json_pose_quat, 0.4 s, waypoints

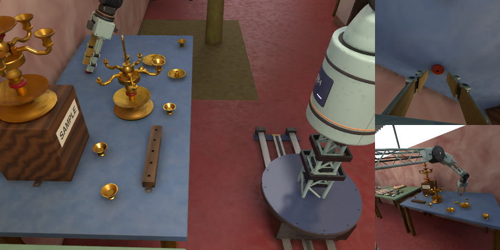R 1140 -345 47, 43 25 -87, -51 86 0, 66. Base. Camera 595 912 784, 3 -74 -67, -100 -4 0
{"arm": {"position": [1.140, -0.345, 0.047], "rotation": [0.247, -0.256, 0.932, 0.068], "gripper": 0.066}, "base": [0.000, 0.000, 0.000]}

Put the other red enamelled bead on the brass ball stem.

{"arm": {"position": [1.142, -0.345, 0.031], "rotation": [0.250, -0.255, 0.932, 0.067]}}
